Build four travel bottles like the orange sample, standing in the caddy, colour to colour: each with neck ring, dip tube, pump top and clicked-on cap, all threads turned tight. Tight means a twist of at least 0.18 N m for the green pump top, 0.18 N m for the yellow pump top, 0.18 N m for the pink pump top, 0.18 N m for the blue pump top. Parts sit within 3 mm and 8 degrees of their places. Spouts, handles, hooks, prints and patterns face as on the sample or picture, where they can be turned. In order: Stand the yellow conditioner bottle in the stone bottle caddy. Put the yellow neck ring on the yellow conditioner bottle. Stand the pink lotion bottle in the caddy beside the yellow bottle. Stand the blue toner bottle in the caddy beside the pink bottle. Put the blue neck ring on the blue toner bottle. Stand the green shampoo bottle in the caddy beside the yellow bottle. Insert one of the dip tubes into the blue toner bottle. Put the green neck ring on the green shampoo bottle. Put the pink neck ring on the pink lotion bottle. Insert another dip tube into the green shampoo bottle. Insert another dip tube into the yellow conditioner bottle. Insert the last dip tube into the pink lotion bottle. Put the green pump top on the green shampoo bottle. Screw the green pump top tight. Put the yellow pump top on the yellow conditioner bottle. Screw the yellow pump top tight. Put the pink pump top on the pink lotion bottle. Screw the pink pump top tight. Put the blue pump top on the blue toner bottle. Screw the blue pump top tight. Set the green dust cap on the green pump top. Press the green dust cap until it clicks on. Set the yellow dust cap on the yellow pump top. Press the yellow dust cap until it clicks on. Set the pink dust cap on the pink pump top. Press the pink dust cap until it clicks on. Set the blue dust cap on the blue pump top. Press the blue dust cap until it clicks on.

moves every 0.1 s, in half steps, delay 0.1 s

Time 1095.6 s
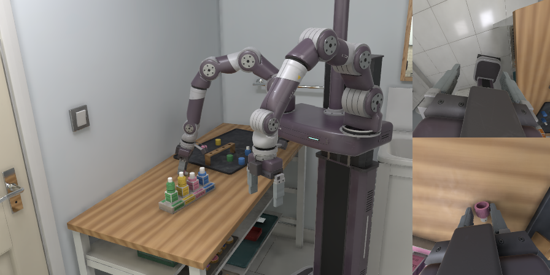C518 R465682659472596506521500598041e505561650 L537635501500600500442500582094e580530528

R500496500507500535500
R502500499507500535500
R502498499507500535500
R502498499507500535500
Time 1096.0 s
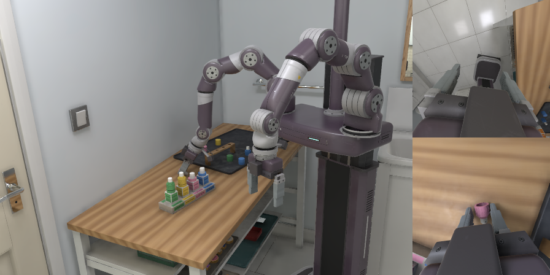C518 R465682659449585511521500598041e508565650 L537635501500600500442500582094e580530528

R502498499507500534500
R503496501505500522500
hold
R502498499
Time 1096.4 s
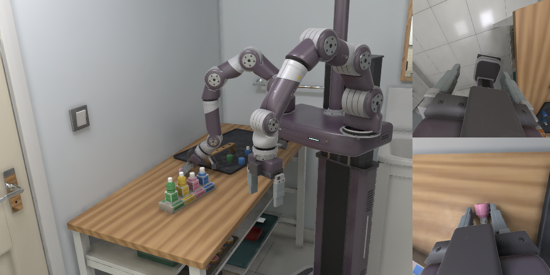C518 R465682659432572515521500598041e509571650 L537635501500600500442500582094e580530528

hold
R502498499
hold
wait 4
R503498501501502502500
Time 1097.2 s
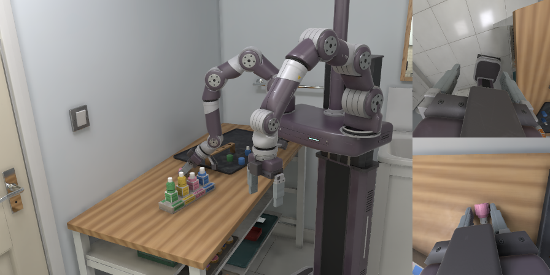C518 R465682659432571515521500598041e509572650 L537635501500600500442500582094e580530528

R505500503501506502483
R505502503
hold
hold
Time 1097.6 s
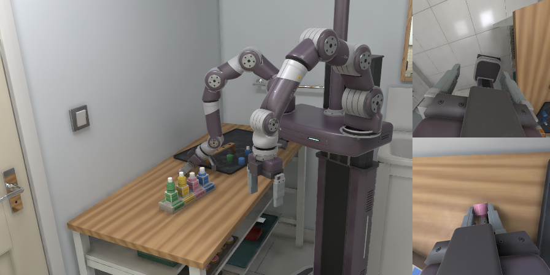C518 R465683660431571517524500597031e509572649 L537635501500600500442500582094e580530528

hold
R502500499499500498490
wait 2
R504490499
R504476499502496499500
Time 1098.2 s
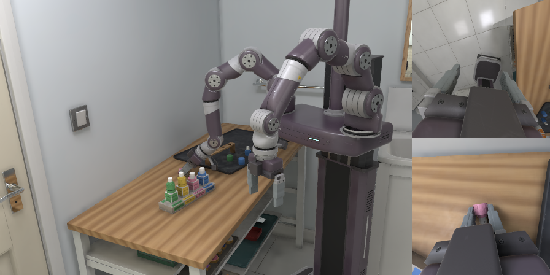C518 R465683660432571517524500597031e509572649 L537635501500600500442500582094e580530528

R498466492513480500500
R493464485525462500500
R491466480536448501500
R491472478540442501500
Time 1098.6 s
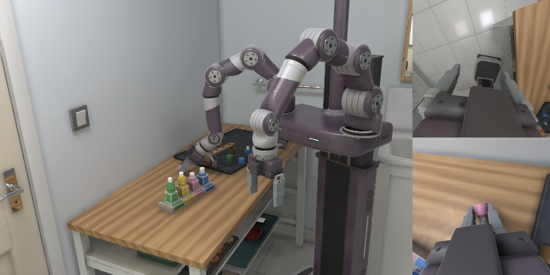C518 R464677658430570514510491599031e510567649 L537635501500600500442500582094e580530528

R490476476543438503500
R489480474546434504500
R489482472549430507500
R488486470552428510500
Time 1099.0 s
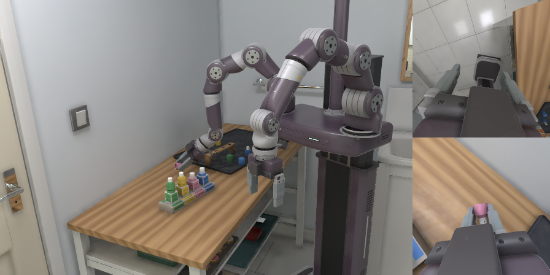C518 R462672653425567502467460586031e511564651 L537635501500600500442500582094e580530528

R488488470555426514500
R488492468556424517500
R489494468556424522500
R489496468557424526500
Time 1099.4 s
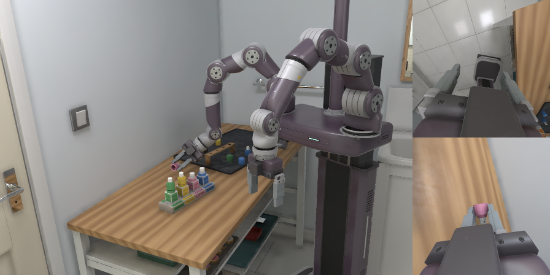C518 R458670646423562485437430535031e512565653 L537635501500600500442500582094e580530528

R489500468557424527500
R491502465557424532500
R491502465554426535500
R491504467552428538500
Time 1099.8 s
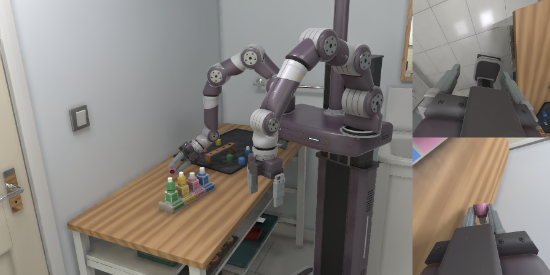C518 R456670639425557467452418469031e512569655 L537635501500600500442500582094e580530528

R490506470549430541500
R492508469548432543500
R494510468545434546500
R494512468540438546500
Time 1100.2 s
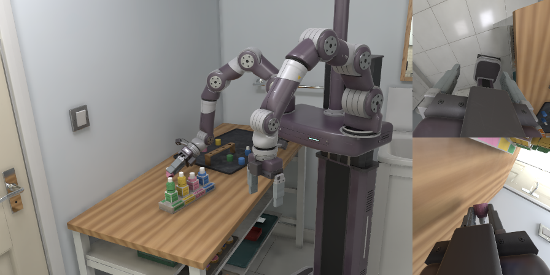C518 R453672632431551448504432427031e511576657 L537635501500600500442500582094e580530528

R493512473538442546500
R494512475534446546500
R496512474530448545500
R496514476526452542500
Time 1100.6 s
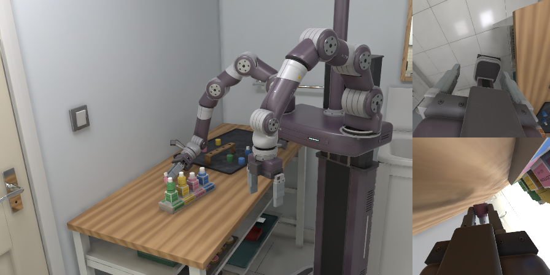C518 R451675626441546434556464425031e510584657 L537635501500600500442500582094e580530528

R498516480521458539500
R498514482518466536500
R501506489511480522500
R501500497
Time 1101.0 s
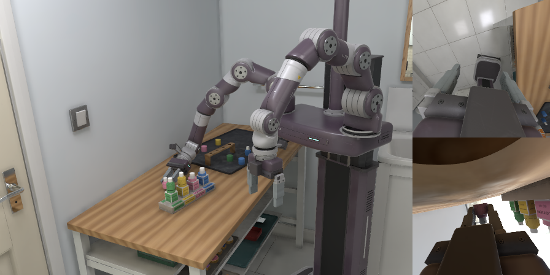C518 R450679621451542424583496445031e510593656 L537635501500600500442500582094e580530528

R503496501501500502500
hold
R502498499
hold
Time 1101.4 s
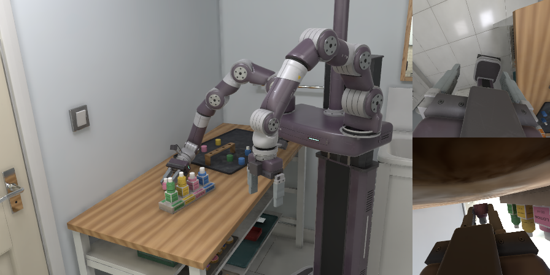C518 R450679621452542423585501447031e510594656 L537635501500600500442500582094e580530528

hold
hold
hold
R502508499502500499500
R502518499505500496500
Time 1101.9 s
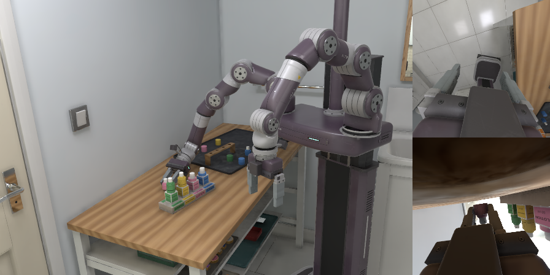C518 R450680621452542423585500447031e509595656 L537635501500600500442500582094e580530528

R502516499
R503508501
hold
R503502501502500499500
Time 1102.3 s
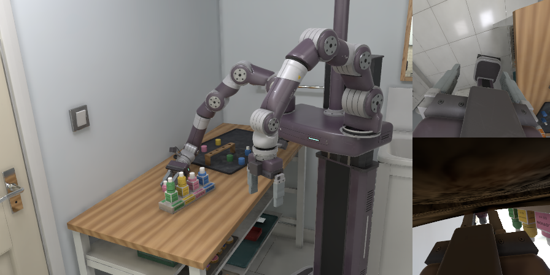C518 R450682621452544424585500447031e509596656 L537635501500600500442500582094e580530528

hold
hold
R504500499
R504498499500500500519
hold
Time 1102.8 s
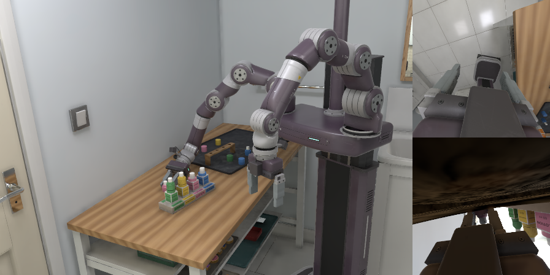C518 R450682621452545424585500447031e509596656 L537635501500600500442500582094e580530528

hold
R503496501
hold
R502496499
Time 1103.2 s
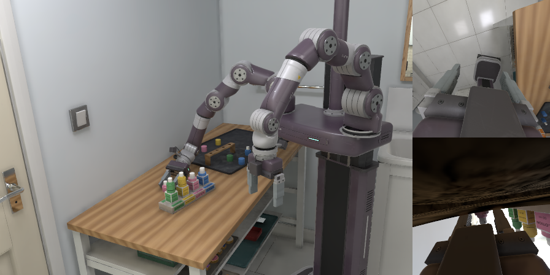C518 R450682621453544424585500447050e509596656 L537635501500600500442500582094e580530528

hold
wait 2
R504484499499500503500
R502470499495502504500
R502460499497512497500
